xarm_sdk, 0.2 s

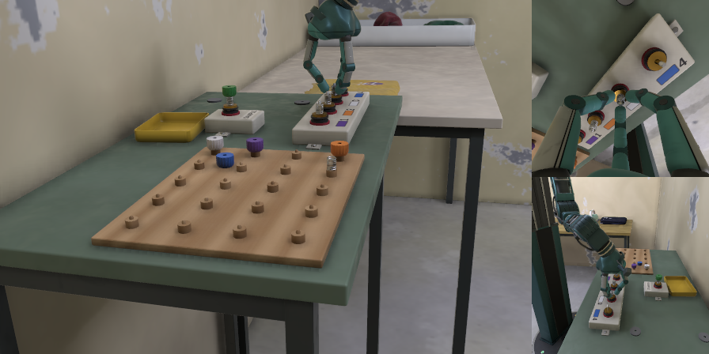R 468 -227 66, 0 0 -100, -87 -49 0, 19, tips 0 -18 152, 16 9 152, -15 9 152. Base. Camera -68 785 292, 54 -77 -34, -83 -56 -4
arm.set_servo_cartesian([468.1, -226.9, 65.6, 179.9, 0.0, -60.3])
arm.set_gripper_position(111)
arm.move_thumb(0.0, -18.0, 152.3)
arm.move_index(15.7, 9.0, 152.3)
arm.move_middle(-15.3, 8.9, 152.4)
base.move(0.0, 0.0, 0.0)

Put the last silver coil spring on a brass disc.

arm.set_servo_cartesian([466.4, -223.6, 81.7, 179.9, 0.0, -60.1])
arm.set_gripper_position(112)
arm.move_thumb(0.0, -18.1, 152.3)
arm.move_index(16.1, 8.7, 152.3)
arm.move_middle(-15.3, 9.1, 152.3)
